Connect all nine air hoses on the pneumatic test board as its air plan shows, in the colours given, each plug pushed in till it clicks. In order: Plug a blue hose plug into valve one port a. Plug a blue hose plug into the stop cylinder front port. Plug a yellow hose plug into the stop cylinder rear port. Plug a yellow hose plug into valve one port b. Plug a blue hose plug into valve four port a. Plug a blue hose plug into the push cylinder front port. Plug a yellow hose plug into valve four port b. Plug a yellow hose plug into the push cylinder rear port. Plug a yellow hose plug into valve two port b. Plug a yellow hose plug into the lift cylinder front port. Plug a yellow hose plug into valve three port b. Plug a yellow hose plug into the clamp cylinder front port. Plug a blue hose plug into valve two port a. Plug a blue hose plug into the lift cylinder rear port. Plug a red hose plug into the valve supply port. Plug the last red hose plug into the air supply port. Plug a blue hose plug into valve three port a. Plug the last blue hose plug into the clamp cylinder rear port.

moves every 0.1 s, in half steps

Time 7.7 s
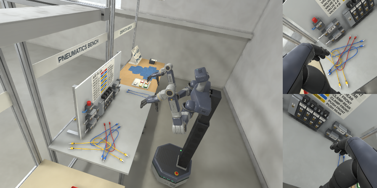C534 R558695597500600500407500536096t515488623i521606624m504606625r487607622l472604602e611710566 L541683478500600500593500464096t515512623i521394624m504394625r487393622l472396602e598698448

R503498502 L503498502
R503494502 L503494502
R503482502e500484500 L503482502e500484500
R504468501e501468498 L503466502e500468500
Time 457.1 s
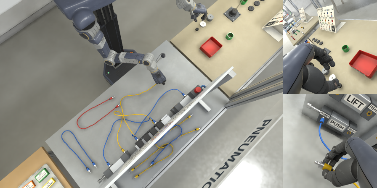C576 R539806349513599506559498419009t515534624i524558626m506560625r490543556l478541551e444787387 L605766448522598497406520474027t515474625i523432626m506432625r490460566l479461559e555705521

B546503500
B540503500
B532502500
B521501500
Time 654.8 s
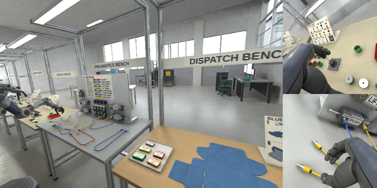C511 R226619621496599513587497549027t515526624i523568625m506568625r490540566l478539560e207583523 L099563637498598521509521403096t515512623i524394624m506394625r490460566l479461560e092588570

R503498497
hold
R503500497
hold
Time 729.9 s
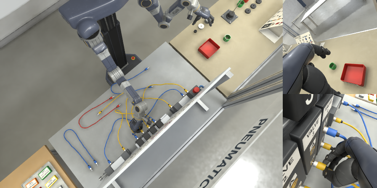C576 R496815258531592477426508434003t514535624i524556627m506551624r490540559l479539554e455777352 L606755437521598497404521517096t515512623i524394624m506394625r490460566l479461560e544780462

R516498482
R520496482
R516498486t505533485i495480491m499486492r500501499l500501499
hold
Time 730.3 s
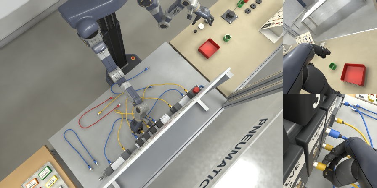C576 R497815257531592477425509434003t514534624i527555626m506551624r490541557l478541552e456775350 L606755438521598496404521517096t515512623i524394624m506394625r490460566l479461560e544780462

hold
Ri492482492r499501499l500501499
R516494490
R510494498
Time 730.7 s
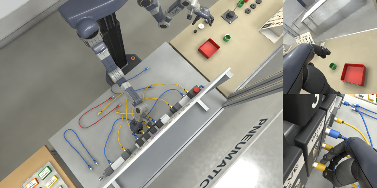C576 R496815257531592477425509434003t514534624i529554626m506550624r490542556l478542551e456775350 L606755437521598497404521517096t515512623i524394624m506394625r490460566l479461560e544780462

R502496506
R498496510
R496496512
hold
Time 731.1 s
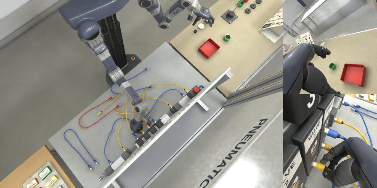C576 R496814258532592476426509434003t514534624i529554626m506550624r490542556l478542551e455777352 L606756437521598497404521517096t515512623i524394624m506394625r490460566l479461560e544780462

hold
hold
hold
hold
Rt504533486i491485494r500501500
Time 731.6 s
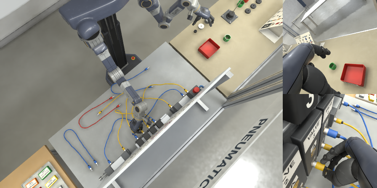C576 R496814258532592476426509434003t514534624i529554626m506550624r490542556l478542551e455777353 L606755437521598497404521517096t515512623i524394624m506394625r490460566l479461560e544780462

Rt503524491i492488495m499494496r500500502l500499501
Rt502506498i495501499m500507500r500499503l501498503
R494502508t501492500i498510499m500516501r500498508l501498507
Rt501489500i498510499m500517501r500499505l501499504
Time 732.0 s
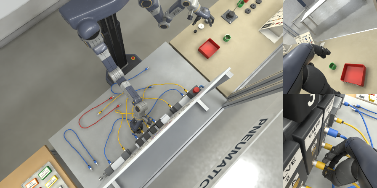C576 R497814258532592476426508433008t515535624i525559626m506557624r490541560l478540554e454777353 L606756437521598497404521517096t515512623i524394624m506394625r490460566l479461560e544780462

Rt500488500i500512499
Rt500495500i499506499m500504500r500500502l500500502
Ri499502500
R496496502t500501500i499499500r500500502
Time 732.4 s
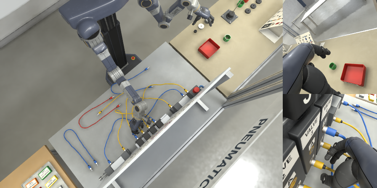C576 R496814259532592476426509433029t515524624i524569625m506569625r490541564l478539557e454777353 L606755437521598497404521517096t515512623i524394624m506394625r490460566l479461560e544780462

R488478510r500500502l500500501
R476458518500498500500
R460442524498492502500r500499501l501500501e474516512
R448436530498484504500
